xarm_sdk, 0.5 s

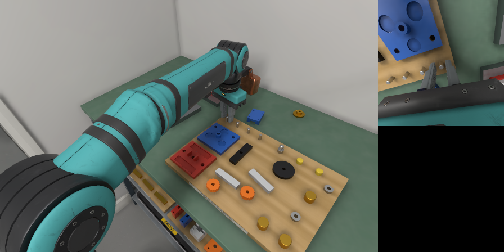R 781 306 41, -1 0 -100, -5 100 0, 22. Camera 359 -126 560, 38 63 -68, 81 -58 -8
arm.set_servo_cartesian([781.5, 306.0, 40.8, 179.9, -0.5, -177.1])
arm.set_gripper_position(171)

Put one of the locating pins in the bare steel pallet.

arm.set_servo_cartesian([781.8, 306.5, 35.2, 179.8, 0.0, -177.1])
arm.set_gripper_position(1)
